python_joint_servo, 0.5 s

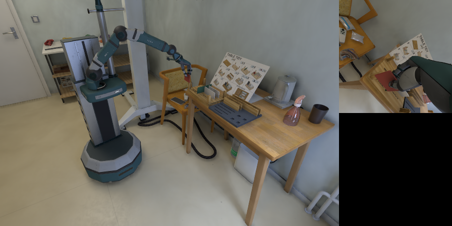R joints -63 36 81 22 -24, 377 609 906, 27 -2 -96, 14 99 2, 1, tips 15 40 125, 24 56 125, 7 56 125. Torso joints 499. Base. Camera 1394 -344 1475, -66 50 -56, 61 79 -2
arm.servo_j([-1.091, 0.630, 1.411, 0.389, -0.426])
arm.gripper.move(0.001)
arm.move_thumb(0.015, 0.040, 0.125)
arm.move_index(0.024, 0.056, 0.125)
arm.move_middle(0.007, 0.056, 0.125)
torso.move(0.499)
base.move(0.000, 0.000, 0.000)

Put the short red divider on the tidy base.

arm.servo_j([-1.065, 0.895, 1.023, 0.519, -0.433])
arm.gripper.move(0.000)
arm.move_thumb(0.016, 0.050, 0.121)
arm.move_index(0.023, 0.051, 0.123)
arm.move_middle(0.006, 0.050, 0.123)
